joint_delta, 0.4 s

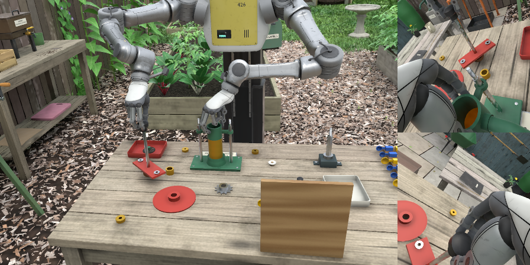R joints 76 57 -80 82 -118 52 -126, 739 -226 236, 0 0 -100, 100 0 0, 31, tips 15 26 134, 26 74 136, 5 73 135, -11 44 64. L joints 54 38 -70 112 39 -60 47, 599 0 168, -5 -4 -100, -76 65 2, 49, tips 13 -17 134, 26 -82 135, 7 -82 135, -11 -46 60. Torso joints 841. Base. Camera 1781 307 754, -86 -27 -44, -26 96 -7

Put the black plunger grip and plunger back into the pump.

R516511506508519517489485t504542482i497476492m501481491r500501497 L501501500500503500499485t501455485i497524494m499523493r500500500 B500500500
